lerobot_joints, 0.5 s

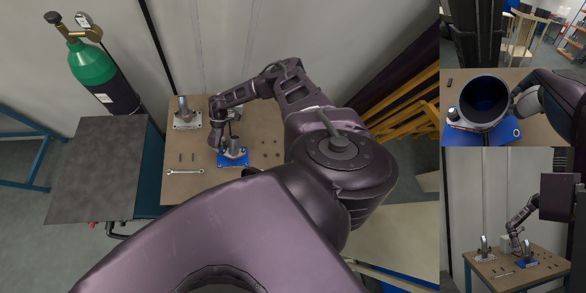R joints 63 42 -111 76 -57 67 91, 320 -190 88, -40 -18 -90, -41 91 0, 4, tips 13 28 104, 13 50 106, 6 38 52, -8 36 47, -18 35 43. Torso joints 897. Base. Head -32 66. Camera 102 -35 735, 34 -22 -91, -53 -85 0
{"j1.pos": 62.7, "j2.pos": 42.2, "j3.pos": -111.5, "j4.pos": 76.3, "j5.pos": -56.7, "j6.pos": 66.8, "j7.pos": 91.3, "grip.pos": 5, "thumb_x.pos": 12.8, "thumb_y.pos": 27.8, "thumb_z.pos": 104.5, "index_x.pos": 13.1, "index_y.pos": 50.1, "index_z.pos": 105.5, "middle_x.pos": 5.8, "middle_y.pos": 38.3, "middle_z.pos": 52.5, "ring_x.pos": -8.3, "ring_y.pos": 35.8, "ring_z.pos": 47.3, "little_x.pos": -18.4, "little_y.pos": 35.0, "little_z.pos": 42.6, "t1.pos": 897.2, "forward.pos": 0.0, "left.pos": 0.0, "turn_left.pos": 0.0, "pan.pos": -32.1, "tilt.pos": 65.9}

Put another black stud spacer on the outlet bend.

{"j1.pos": 62.1, "j2.pos": 41.8, "j3.pos": -111.4, "j4.pos": 75.3, "j5.pos": -56.7, "j6.pos": 66.7, "j7.pos": 90.7, "grip.pos": 0, "thumb_x.pos": 14.1, "thumb_y.pos": 37.3, "thumb_z.pos": 101.5, "index_x.pos": 14.6, "index_y.pos": 41.0, "index_z.pos": 102.4, "middle_x.pos": 5.7, "middle_y.pos": 38.3, "middle_z.pos": 52.3, "ring_x.pos": -8.5, "ring_y.pos": 35.0, "ring_z.pos": 48.0, "little_x.pos": -18.1, "little_y.pos": 35.1, "little_z.pos": 42.5, "t1.pos": 897.2, "forward.pos": 0.0, "left.pos": 0.1, "turn_left.pos": 0.0, "pan.pos": -32.0, "tilt.pos": 65.9}
